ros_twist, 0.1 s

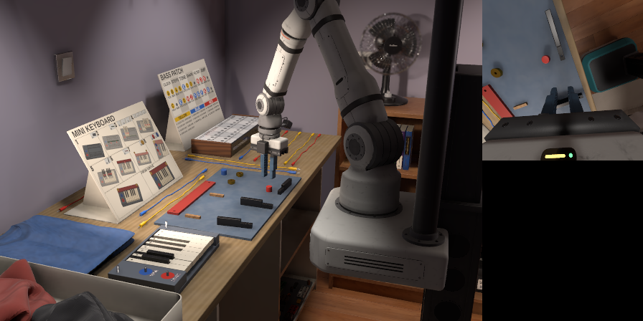R 399 -283 95, 1 0 -100, -94 33 -1, 20. Base. Camera -66 1389 718, 30 -90 -32, -95 -32 0

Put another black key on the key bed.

twist: {linear: {x: -0.071, y: -0.234, z: -0.041}, angular: {x: -0.03, y: -0.04, z: 0.57}}
gripper: {position: 0.020}
cmd_vel: {linear: {x: 0.000, y: 0.000}, angular: {z: 0.00}}
